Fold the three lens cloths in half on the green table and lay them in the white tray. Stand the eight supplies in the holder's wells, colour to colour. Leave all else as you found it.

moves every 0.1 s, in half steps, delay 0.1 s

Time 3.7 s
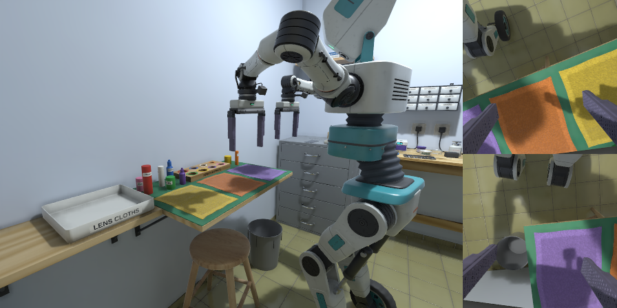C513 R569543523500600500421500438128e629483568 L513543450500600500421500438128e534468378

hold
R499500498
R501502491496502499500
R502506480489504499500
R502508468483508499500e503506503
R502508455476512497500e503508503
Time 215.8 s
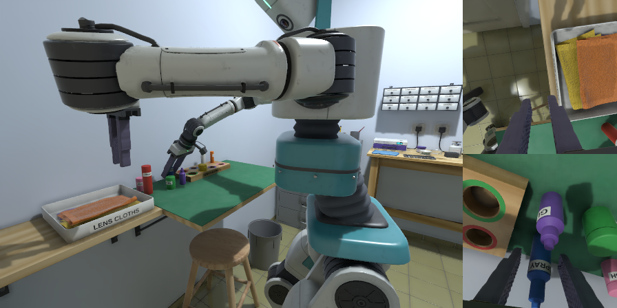C513 R426580491448582524459500409056e520495511 L427540388494600505421493561025e458494318

hold
hold
hold
R500500500500500500496
hold
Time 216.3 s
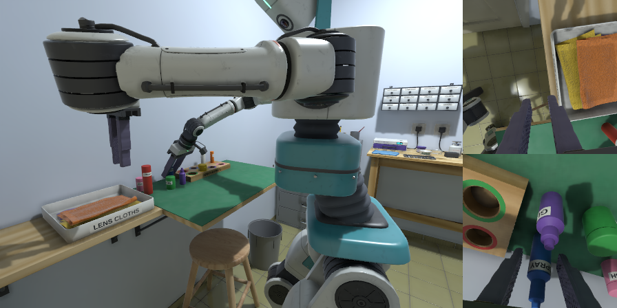C513 R426580491448582524459500409048e520495511 L427540388494600505421493561025e458494318

R500500500500500500496
hold
R500500500500500500496
hold
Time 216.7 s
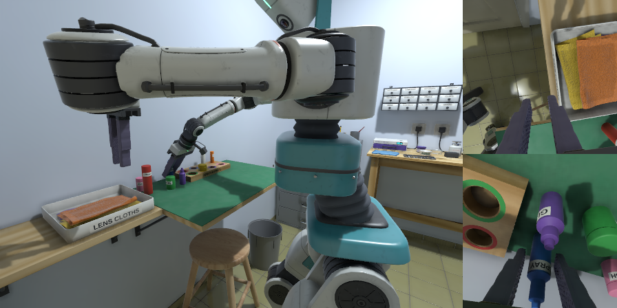C513 R426580491448582524459500409040e520495511 L427540388494600505421493561025e458494318

R500500500500500500496
hold
R500500500500500500496
hold
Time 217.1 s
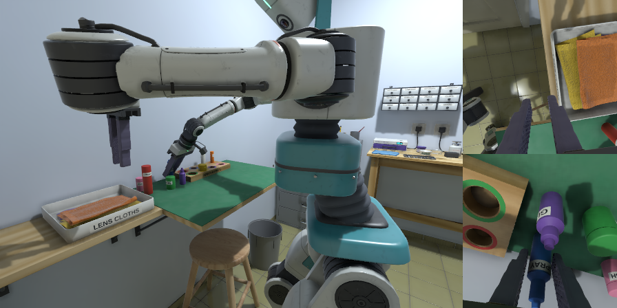C513 R426580491448582524459500409032e520495511 L427540388494600505421493561025e458494318

R500500500500500500496
hold
R500500500500500500496
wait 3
R500490500
R500480500
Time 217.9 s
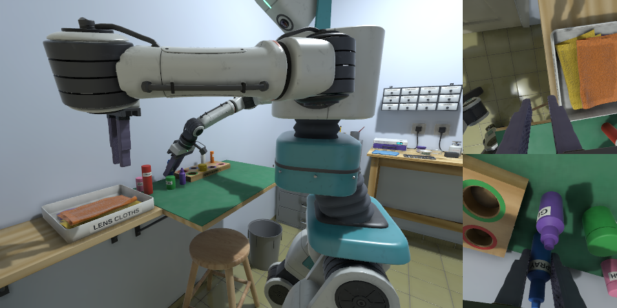C513 R426580491448582523459500409029e520495511 L427540388494600505421493561025e458494318

R500468500
R503462503
R506456511
R511458520500502500500e519472515
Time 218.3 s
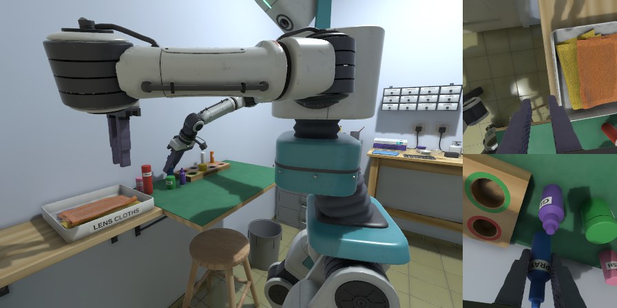C513 R427574491448582524459500409029e522492512 L427540388494600505421493561025e458494318

R521464539500506500500e528476521
R533476557500506500500e541484529
R540488567500508500500e551494534
R543496570500508500500e552498532
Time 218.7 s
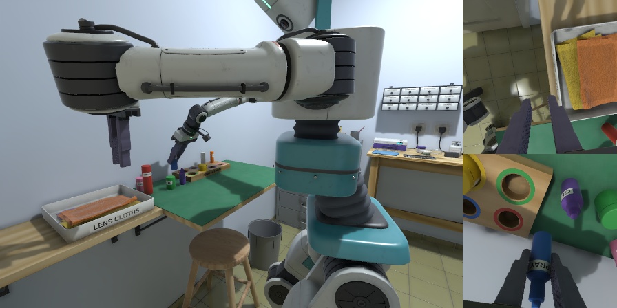C513 R432566501449582525456500410029e531487519 L427540388494600505421493561025e458493318

R544502572500508500500e553500529
R543502570500508500500e555500527
R542502564500508500500e547500521
R539506555500508500500e543504518
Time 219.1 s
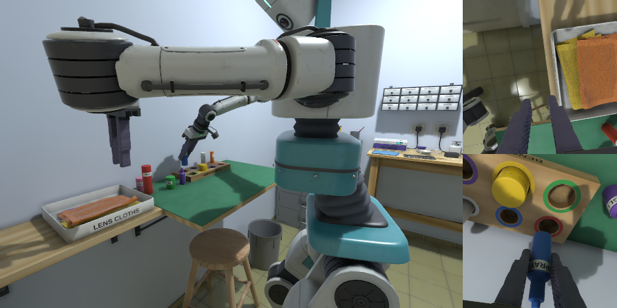C513 R440566514450582528451500413029e540487524 L427541388494600505421493561025e458494318

R531512545e533506512
R524520534500504500500e521508508
R512520519
R504518507
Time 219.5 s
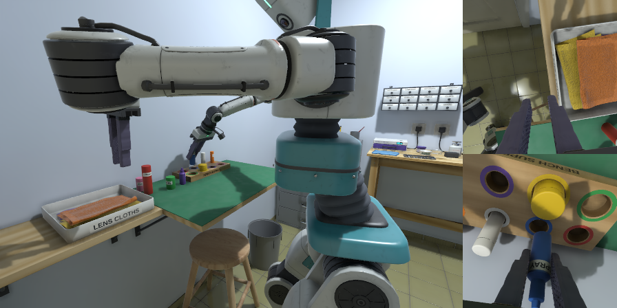C513 R448569525451582530447500415029e548488527 L427540388494600505421493561025e458493318

R501514502
R500510500
R500506500
hold
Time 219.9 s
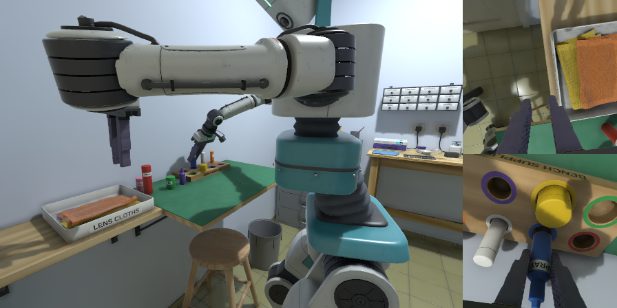C513 R448572526451582530447500415029e548490527 L427540388494600505421493561025e458493318

hold
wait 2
R500502500
R500506500
R500510500
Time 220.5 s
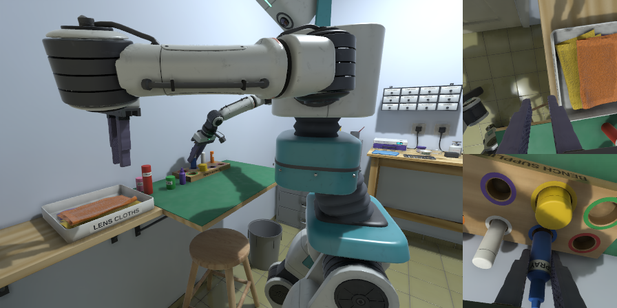C513 R448572526451582530447500415029e548490527 L427540388494600505421493561025e458493318

R500514500
R502518499
R502520499
R500516500
